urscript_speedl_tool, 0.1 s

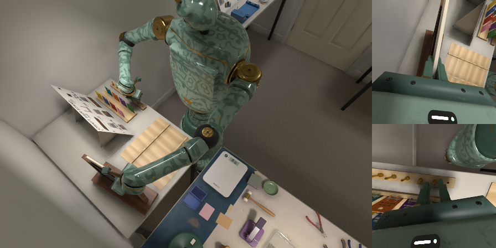R -313 1104 819, 8 97 22, 94 0 -35, 22. L -279 881 258, -52 81 29, 49 0 87, 8. Base. Camera 1156, 0 87 50, 100 0 0

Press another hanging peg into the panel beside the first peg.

speedl(in_tool([-0.016, -0.005, 0.066, 0.00, 0.00, 0.00]), a=5) # right
rq_move(205) # right
speedl(in_tool([0.000, 0.000, 0.000, 0.00, 0.00, 0.00]), a=5) # left
rq_move(255) # left
set_base([0.000, 0.000, 0.00])
